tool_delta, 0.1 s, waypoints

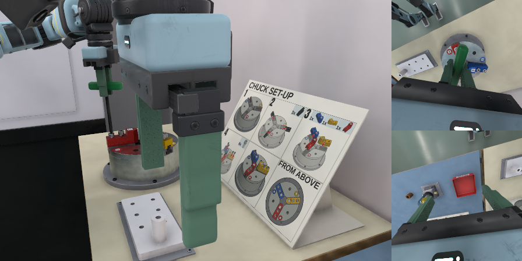R -22 113 217, 0 100 0, -36 0 93, 110. L -252 156 847, 1 100 0, 24 0 97, 17. Base. Camera 413, -1 31 95, 100 2 0

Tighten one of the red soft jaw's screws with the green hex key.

R500500500 L500499497501500454483 B500500500
